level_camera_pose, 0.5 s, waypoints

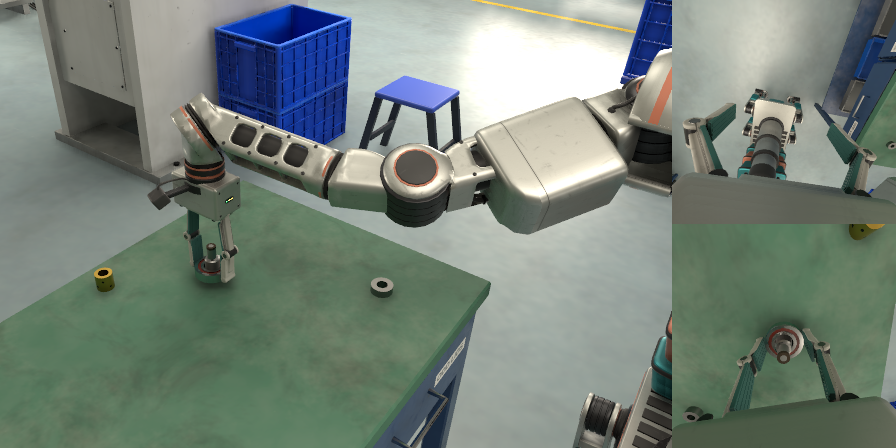R -188 685 888, -1 100 -1, -83 0 56, 61. L 499 415 398, 0 100 0, -83 0 56, 144. Camera 718, 3 56 83, 100 -5 0
R453671472499600499417500556061 L625604350500600500417500556144

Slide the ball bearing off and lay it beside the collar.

R453658472499600500417500556051
